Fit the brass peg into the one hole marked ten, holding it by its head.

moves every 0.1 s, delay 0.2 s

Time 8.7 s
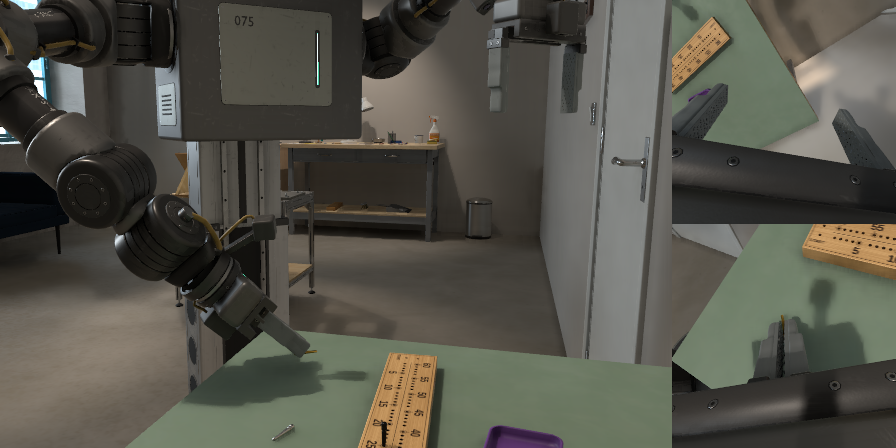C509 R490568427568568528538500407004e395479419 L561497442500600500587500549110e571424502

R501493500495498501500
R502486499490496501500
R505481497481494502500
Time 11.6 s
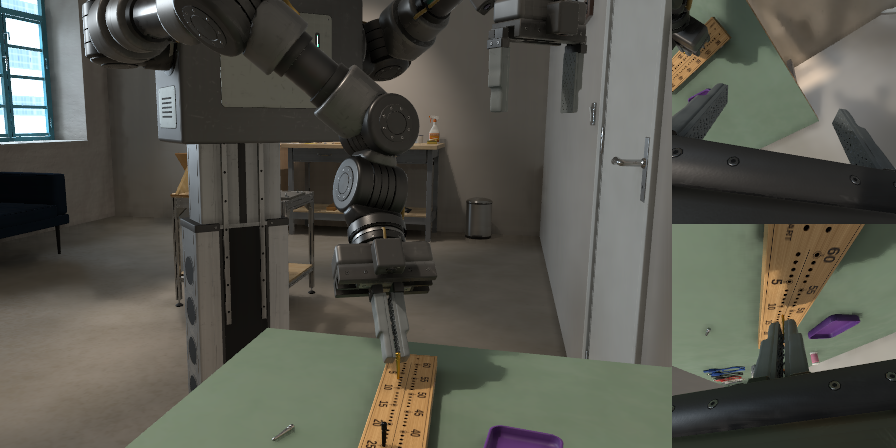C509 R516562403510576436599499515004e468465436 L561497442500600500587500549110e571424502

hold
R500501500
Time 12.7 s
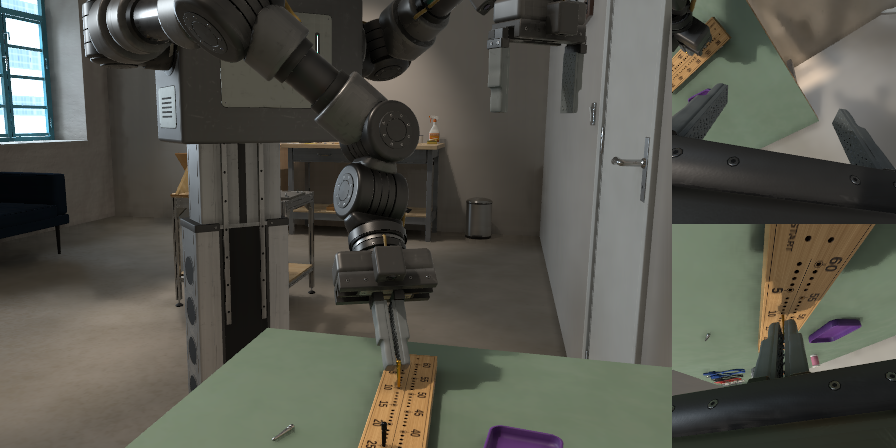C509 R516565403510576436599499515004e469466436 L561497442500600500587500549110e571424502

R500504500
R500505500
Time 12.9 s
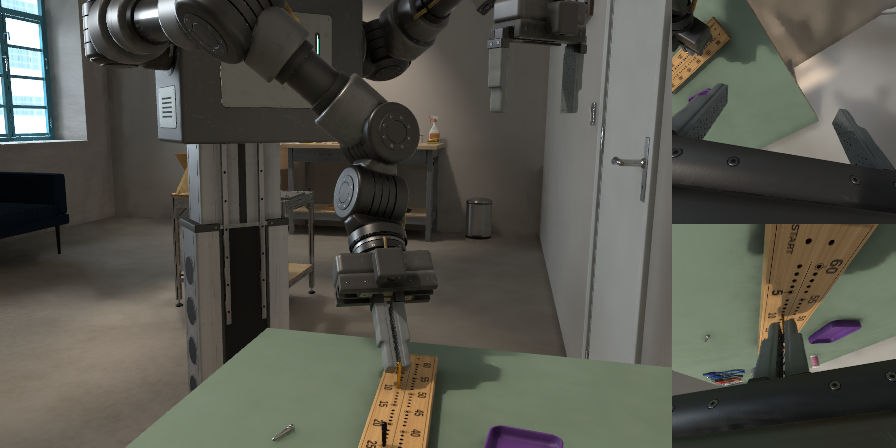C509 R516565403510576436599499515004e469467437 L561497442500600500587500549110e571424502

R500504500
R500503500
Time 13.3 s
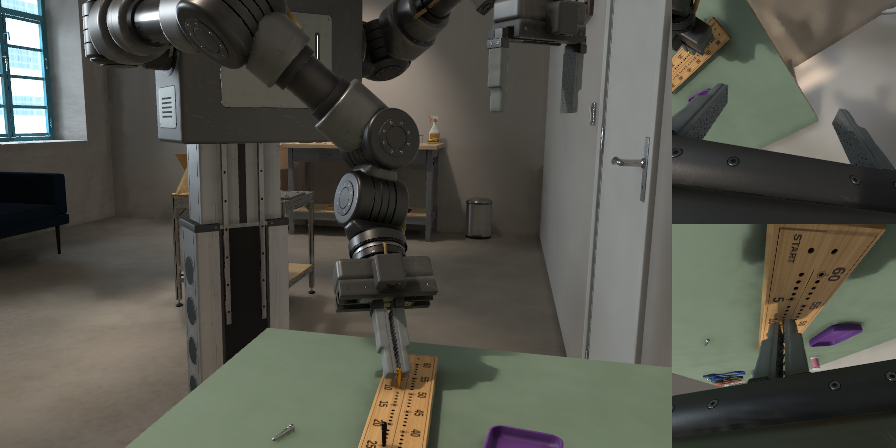C509 R516567403510576436599499515004e469468437 L561497442500600500587500549110e571424502

hold
hold
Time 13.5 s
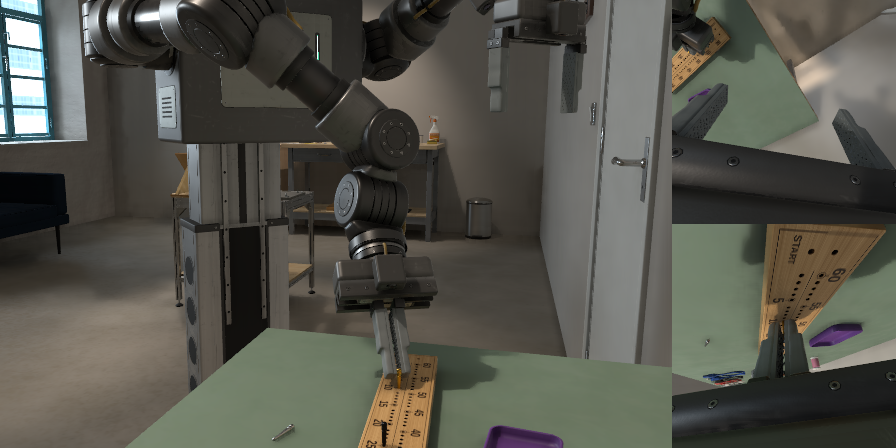C509 R516567403510576436599499515004e469468437 L561497442500600500587500549110e571424502

R499502500
R499501500501500501510
R499501500501500501508
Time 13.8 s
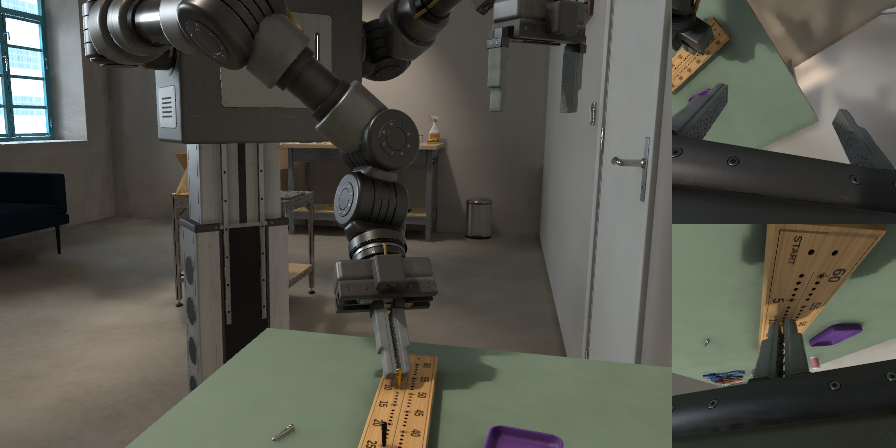C509 R516567403510576435599499515004e469469437 L561497442500600500587500549110e571424502

hold
hold
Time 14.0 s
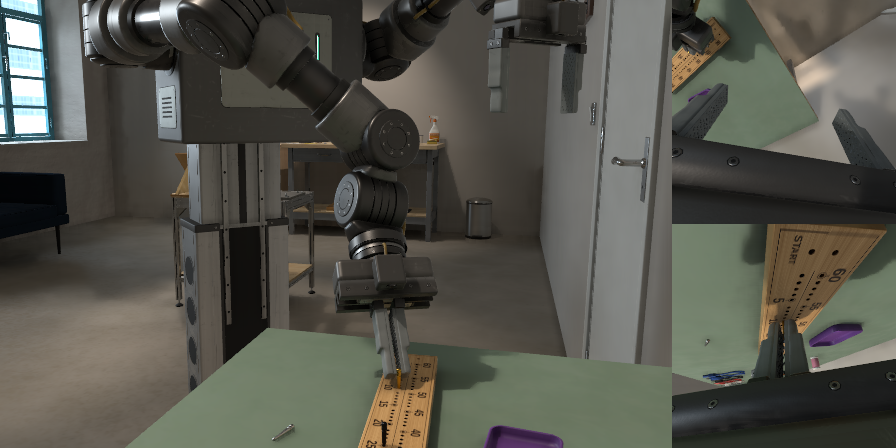C509 R516567403510576436599500515004e469468437 L561497442500600500587500549110e571424502

R500499501
R500495503
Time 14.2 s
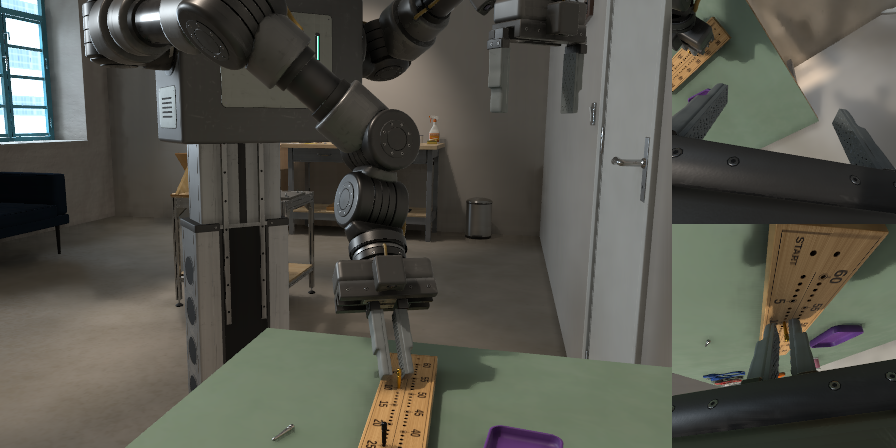C509 R516567403510576436599500515012e469468437 L561497442500600500587500549110e571424502

R500491505
R499485509
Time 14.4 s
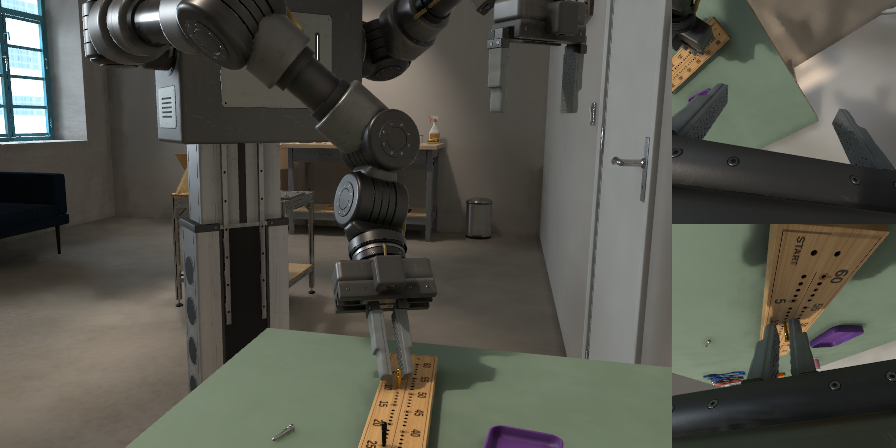C509 R516567403510576436599500515012e469468437 L561497441500600500587500549110e571424502

R498479512500500500527
R497475515
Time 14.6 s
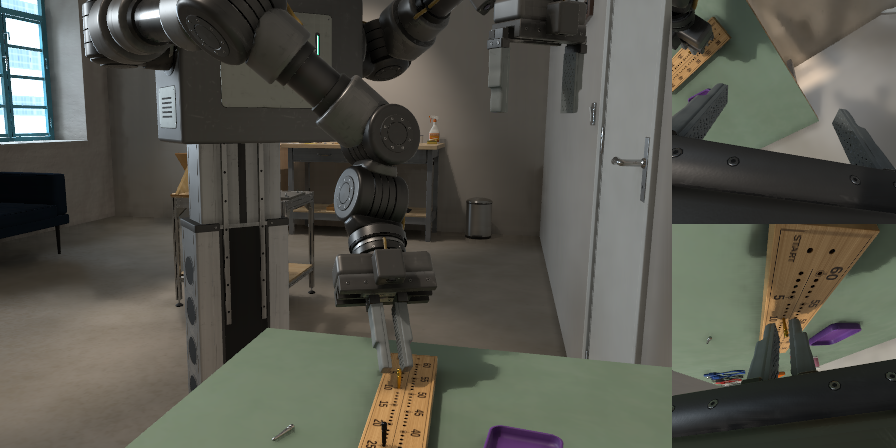C509 R516565405510576436599500515012e469467437 L561497442500600500587500549110e571424502

R497473515
R497473515
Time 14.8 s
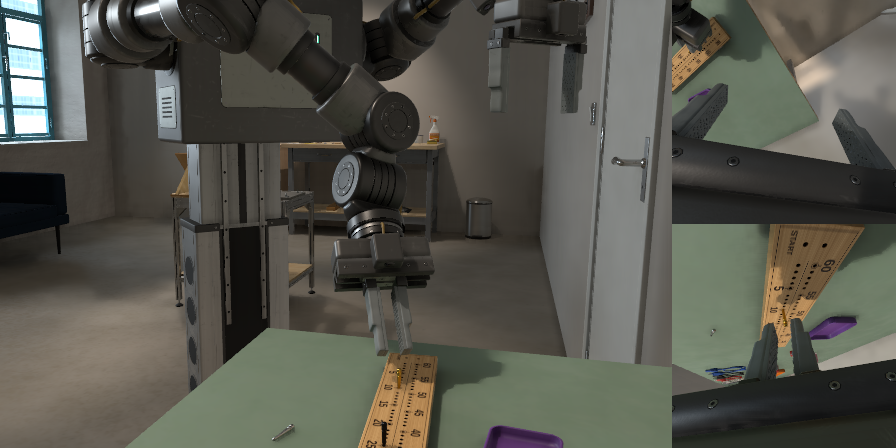C509 R515560407510576436599500515023e469464437 L561497442500600500587500549110e571424502

R498474515
R498477513
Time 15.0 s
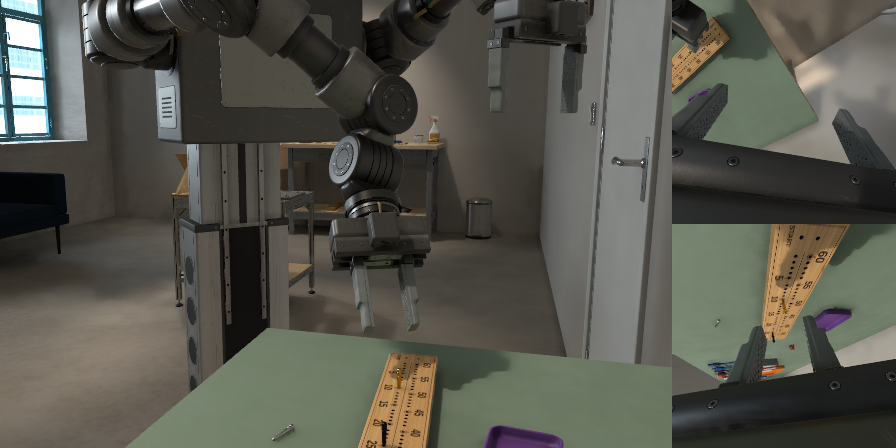C509 R515555410510576436599500515039e469459437 L561497442500600500587500549110e571424502

R498482510
R499490506
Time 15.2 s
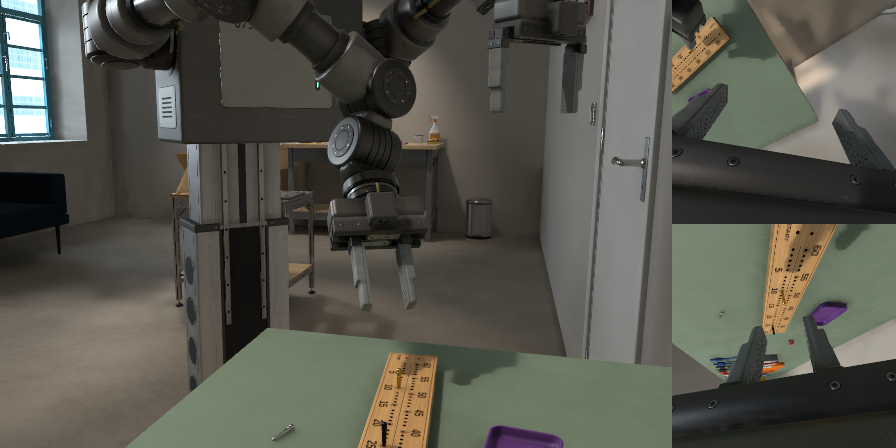C509 R514550414510576436599500515039e469455437 L561497442500600500587500549110e571424502

hold
R500500500
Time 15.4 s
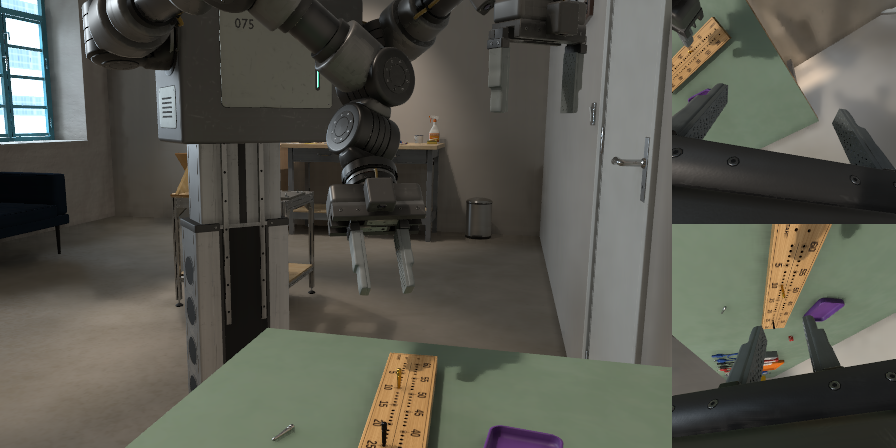C509 R514546415510576436599500515039e469452438 L561497442500600500587500549110e571424502

hold
hold
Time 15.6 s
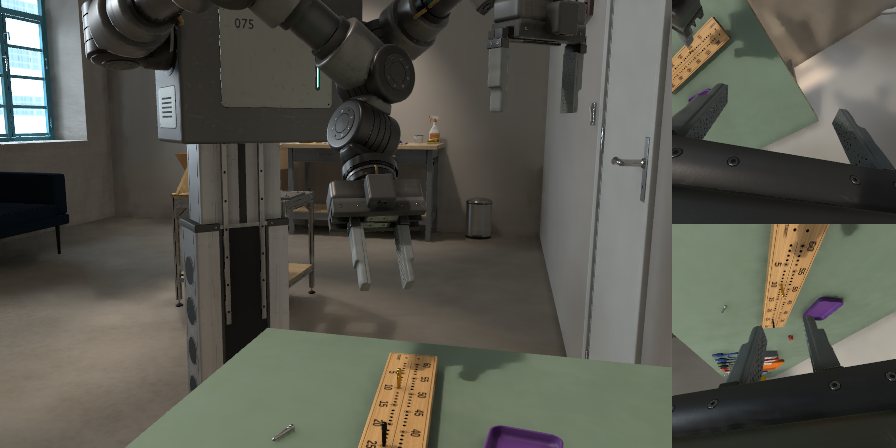C509 R514546416510576436599500515039e469451438 L561497442500600500587500549110e571424502

hold
hold
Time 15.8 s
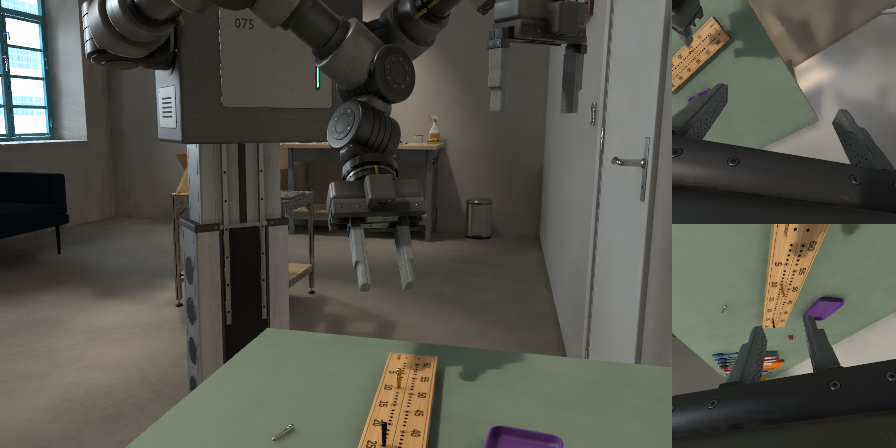C509 R514546415510576436599500515039e469451438 L561497442500600500587500549110e571424502

hold
hold
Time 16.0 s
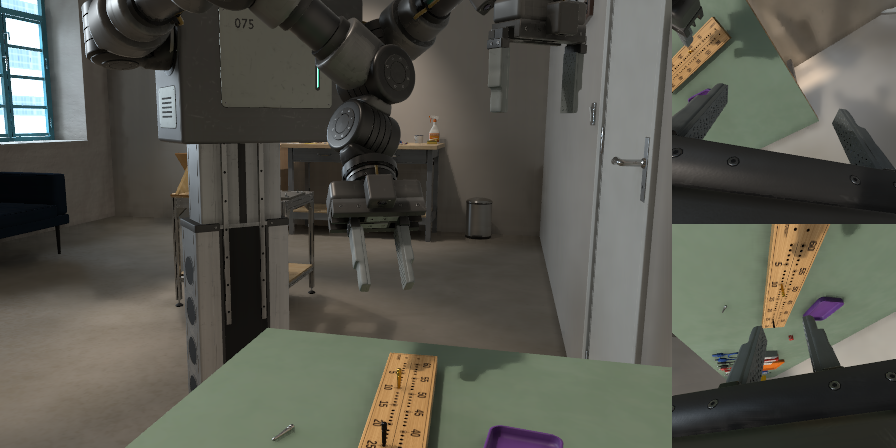C509 R514546416510576436599500515039e469451438 L561497442500600500587500549110e571424502

hold
hold
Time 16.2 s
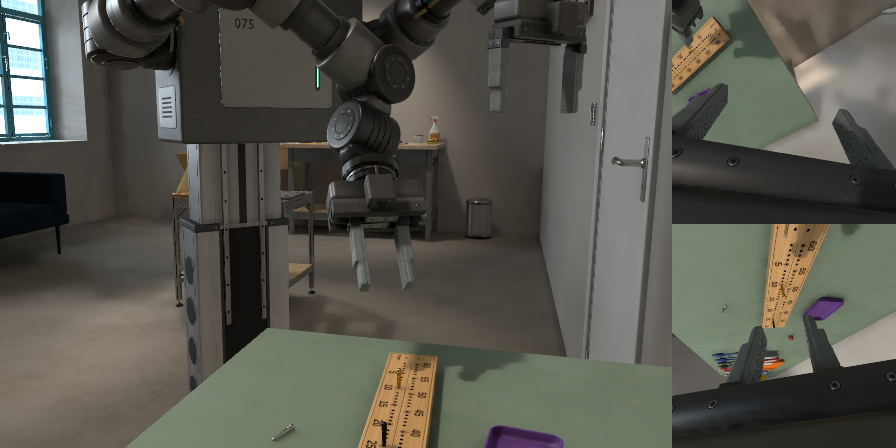C509 R514546415510576436599500515039e469451438 L561497442500600500587500549110e571424502

hold
hold
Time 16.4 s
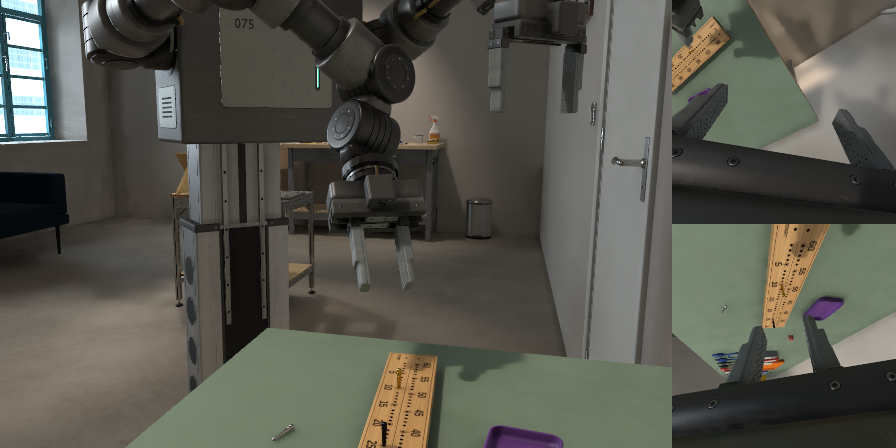C509 R514546415510576436599500515039e469451438 L561497442500600500587500549110e571424502

done
